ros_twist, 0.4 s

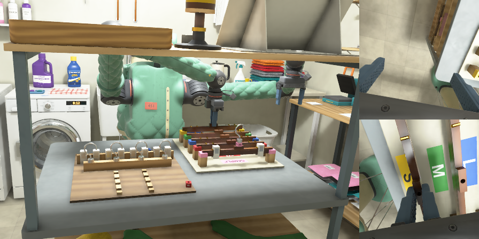R 473 203 98, 0 2 -100, 100 0 0, 11. L 516 565 208, 0 0 -100, 0 -100 0, 110. Base. Camera 1830 -345 500, -93 26 -26, 26 97 5

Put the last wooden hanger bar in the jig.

right_twist: {linear: {x: -0.003, y: 0.003, z: -0.024}, angular: {x: -0.05, y: 0.01, z: 0.02}}
right_gripper: {position: 0.000}
left_twist: {linear: {x: 0.001, y: 0.000, z: -0.001}, angular: {x: 0.00, y: 0.00, z: 0.00}}
left_gripper: {position: 0.110}
cmd_vel: {linear: {x: 0.000, y: 0.000}, angular: {z: 0.000}}
